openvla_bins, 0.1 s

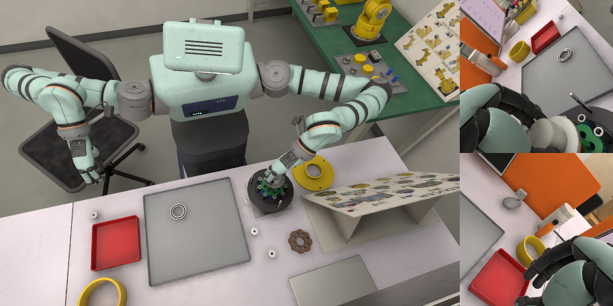R -338 51 650, -1 51 86, 14 85 -50, 19, tips 13 24 104, 20 55 105, 5 56 105. L 135 67 732, -2 50 87, 82 -48 30, 28, tips 14 -19 104, 20 -59 106, 5 -59 105. Base. Camera 832, 1 -50 -86

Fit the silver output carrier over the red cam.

128 128 128 128 128 128 61 128 128 128 128 128 128 128 128 128 128 129 130 128 128 128 41 128 128 128 128 128 128 128 128 128 128 128 128
